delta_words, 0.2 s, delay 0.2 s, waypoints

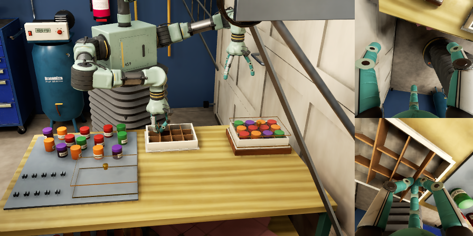R -76 710 1307, 2 100 0, -99 2 -11, 0, tips 0 -8 147, 6 5 146, -6 5 146. L 273 534 1554, 0 100 0, -62 0 -78, 142, tips 0 82 147, 71 -41 147, -71 -41 147. Base. Camera 769, 0 45 89, 100 0 0

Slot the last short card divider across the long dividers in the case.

R down 15 tipaway 0 open 1t500515491i485490490m515490490 L right 0 tipaway 0 B500500500
